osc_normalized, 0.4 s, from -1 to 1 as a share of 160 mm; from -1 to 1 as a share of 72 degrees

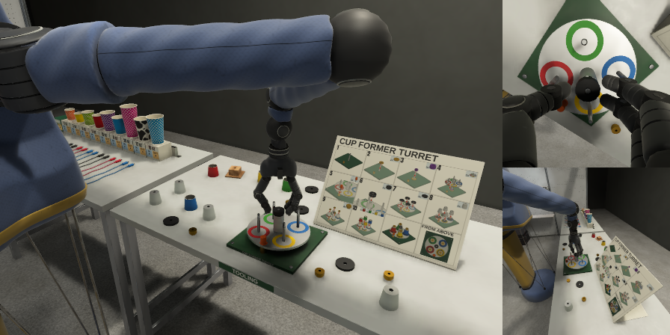R 618 -437 128, 0 0 -100, 60 -80 0, 42, tips 0 -33 176, 15 31 178, -15 32 178. Base. Camera -248 -944 710, 75 53 -40, 57 -82 -2

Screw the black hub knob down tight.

[0.000, 0.001, -0.001, 0.001, 0.001, -0.043, 0.63, 0.000, 0.035, 0.000, 0.000, -0.041, 0.000, 0.000, -0.050, 0.000, 0.000, 0.000, 0.000]
